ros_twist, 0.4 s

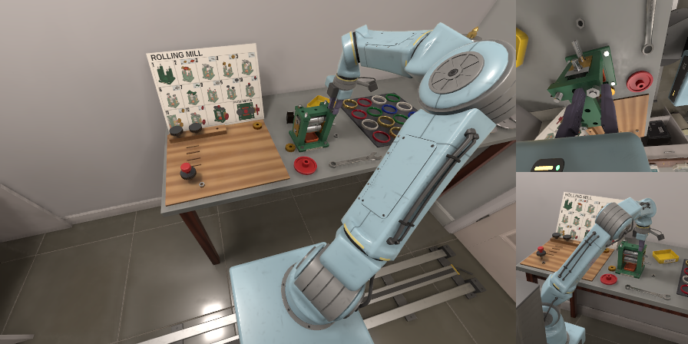R 525 -242 161, 0 0 -100, -100 3 0, 25. Base. Camera 13 166 557, 61 -16 -78, -25 -97 0

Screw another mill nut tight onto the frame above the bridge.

twist: {linear: {x: 0.010, y: -0.020, z: 0.001}, angular: {x: -0.01, y: 0.00, z: 1.79}}
gripper: {position: 0.025}
cmd_vel: {linear: {x: 0.000, y: 0.000}, angular: {z: 0.000}}
